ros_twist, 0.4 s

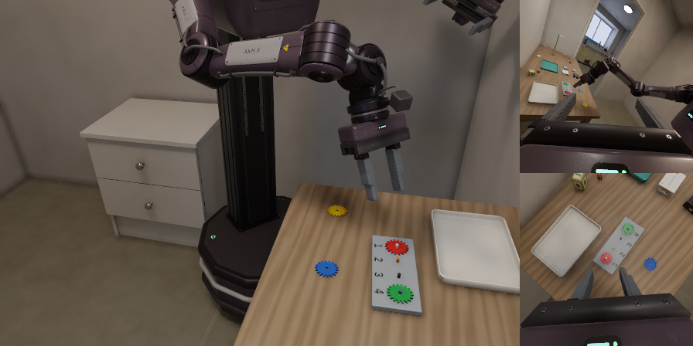R 683 -126 110, 42 -1 -91, -1 -100 0, 47. L 469 232 322, 26 -96 -7, -86 -27 43, 110. Camera 1131 -595 517, -77 39 -51, 48 88 -4

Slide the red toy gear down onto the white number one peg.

finished: true
